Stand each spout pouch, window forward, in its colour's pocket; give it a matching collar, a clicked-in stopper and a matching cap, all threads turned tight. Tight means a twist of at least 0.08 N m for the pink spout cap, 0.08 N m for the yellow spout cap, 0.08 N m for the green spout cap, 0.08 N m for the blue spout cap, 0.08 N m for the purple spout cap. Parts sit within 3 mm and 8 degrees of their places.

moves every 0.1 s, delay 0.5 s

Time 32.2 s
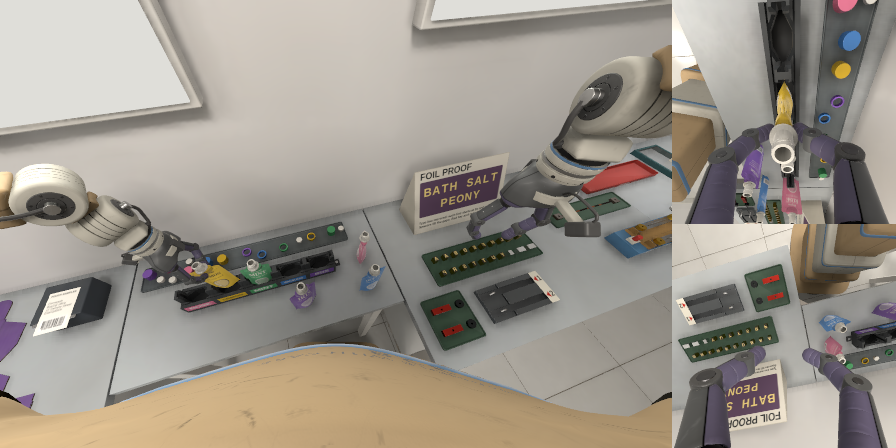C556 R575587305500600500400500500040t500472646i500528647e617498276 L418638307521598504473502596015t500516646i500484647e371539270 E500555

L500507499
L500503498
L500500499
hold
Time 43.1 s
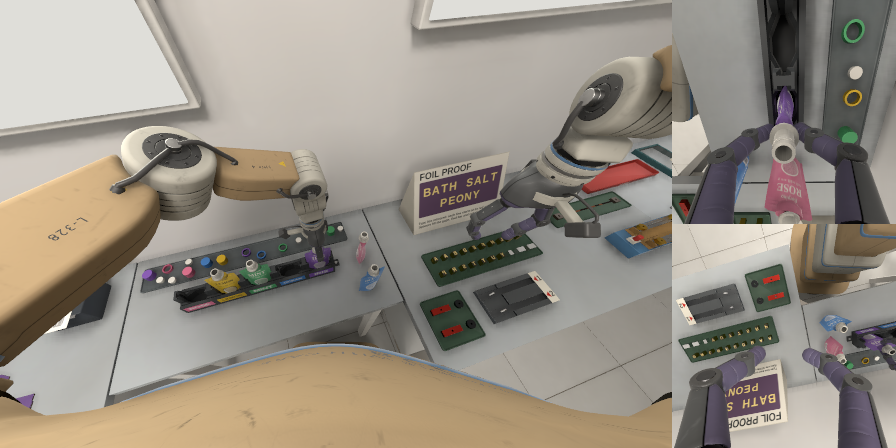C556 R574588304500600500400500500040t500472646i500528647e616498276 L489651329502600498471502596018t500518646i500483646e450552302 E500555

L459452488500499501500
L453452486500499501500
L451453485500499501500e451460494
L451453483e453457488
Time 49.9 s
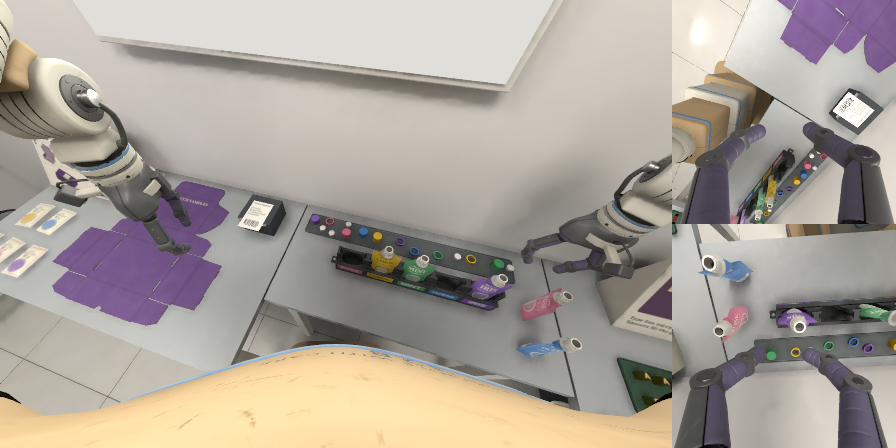C556 R619614299499600500409499542040t500472646i500528647e643531252 L434588304500600500468500595040t500529646i500472646e386510281 E500555

R512506495501504499500
hold
R499498499
R499498499
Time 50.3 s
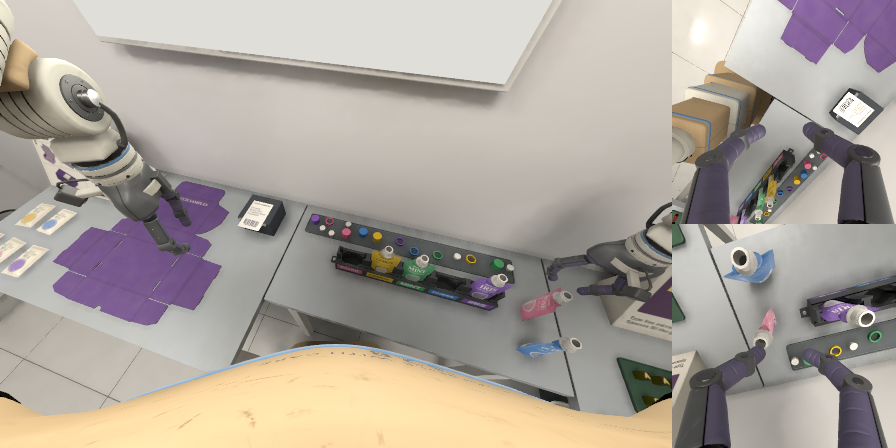C556 R635625294499600499418499557040t500472646i500528647e645536246 L434588304500600500468500595040t500529646i500472646e386510282 E500555

R499499499
R498504499
R497509499
R498515498
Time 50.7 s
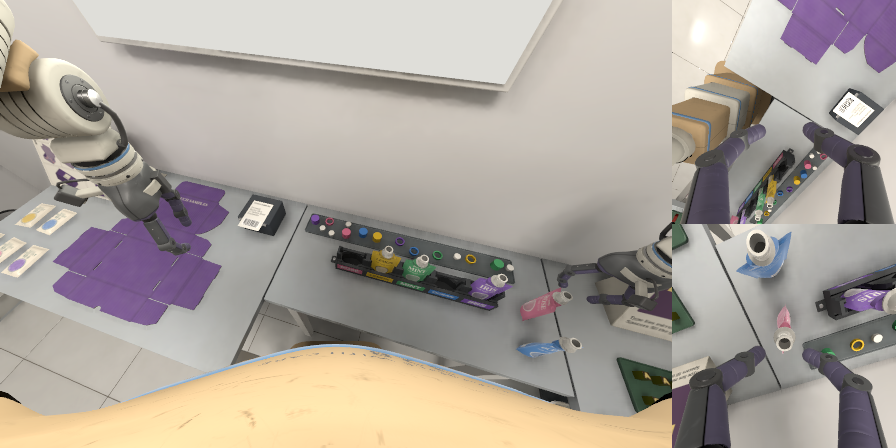C556 R642629292500600500422500562040t500472646i500528647e645538243 L433588304500600500468500595040t500529646i500472646e386510282 E500555

R498519498
R498521499
R499520499500500499500e498505511 Le501500501
R499516499e498506509
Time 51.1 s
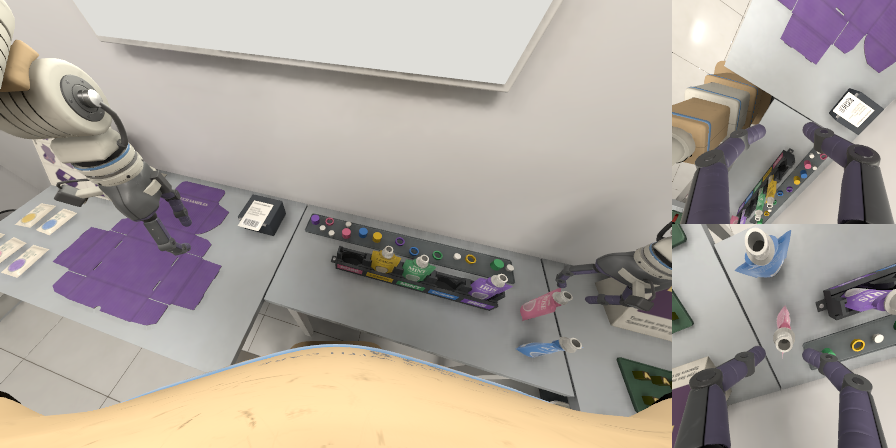C556 R642630292500600500422500562040t500472646i500528647e645538243 L434588304500600500468500595040t500529646i500472646e386510282 E500555

R499512498500500500500e498505506
R499506500e499502505
R499503499e499502503
hold
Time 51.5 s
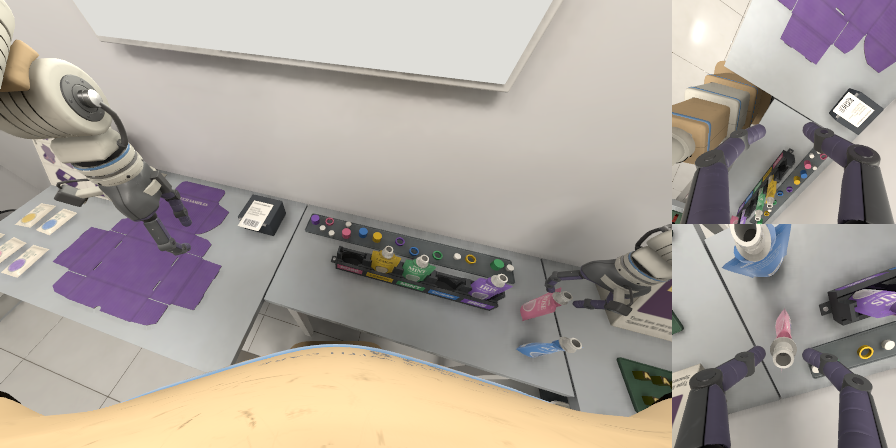C556 R642639292500600500422500562040t500472646i500528647e645539246 L434588304500600500468500595040t500529646i500472646e386510282 E500555

hold
hold
hold
hold
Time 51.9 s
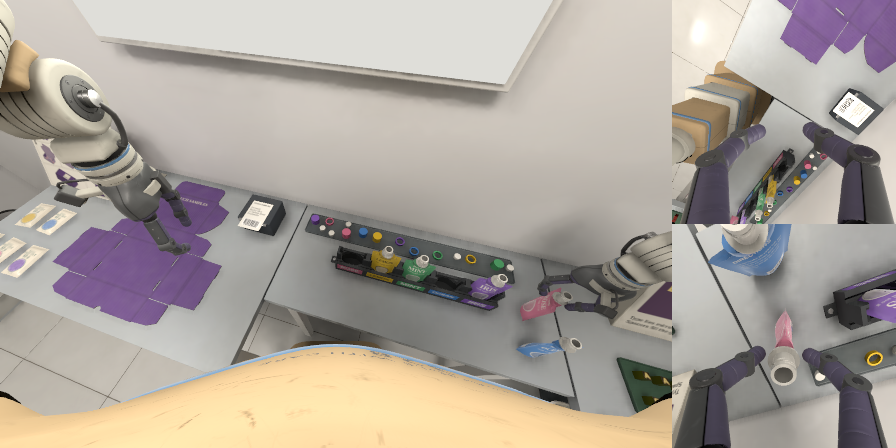C556 R642644292500600500422501562040t500472646i500528647e644541249 L434588304500600500468500595040t500529646i500472646e386510281 E500555

R497498499
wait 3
Rt500505500i500495500
hold
Rt500505500i500495500
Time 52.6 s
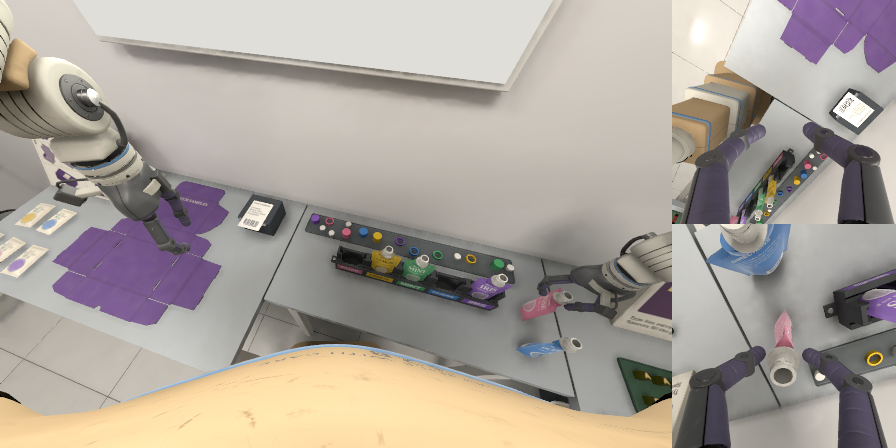C556 R641644292500600500422500562040t500472646i500528647e644541249 L434588304500600500468500595040t500529646i500472646e386510281 E500555

Rt500505500i500495500
Rt500505500i500495500
Rt500505500i500495500
Rt500505500i500495500
Rt500505500i500495500
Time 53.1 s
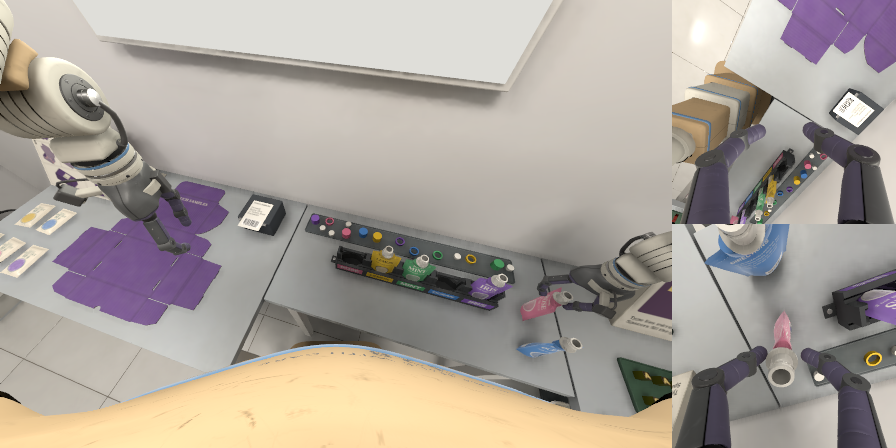C556 R641644292500600500422500562032t500476646i500524647e644541249 L434588304500600500468500595040t500529646i500472646e386510281 E500555

Rt500501500i500499500
R499498499t500503499i500494498
Rt500505497i500491496
hold
